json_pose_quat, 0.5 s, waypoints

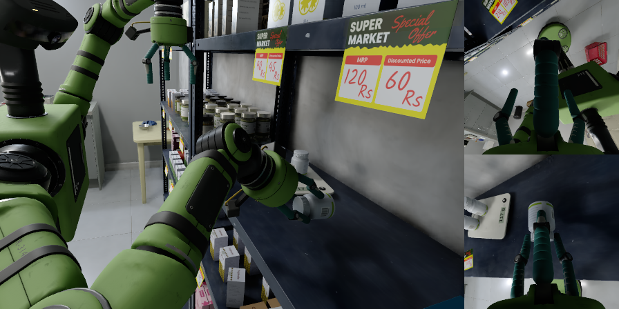R 552 -260 80, 79 17 -58, 24 -97 5, 48. L 343 67 269, 0 0 -100, 0 -100 0, 102. Camera 249 -666 341, 32 89 -33, 94 -33 5
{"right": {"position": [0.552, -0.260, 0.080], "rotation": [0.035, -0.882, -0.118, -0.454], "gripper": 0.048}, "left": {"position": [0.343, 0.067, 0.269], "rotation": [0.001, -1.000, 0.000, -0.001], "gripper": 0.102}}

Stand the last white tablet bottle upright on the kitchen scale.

{"right": {"position": [0.589, -0.172, 0.084], "rotation": [0.299, -0.888, 0.117, -0.330], "gripper": 0.034}}
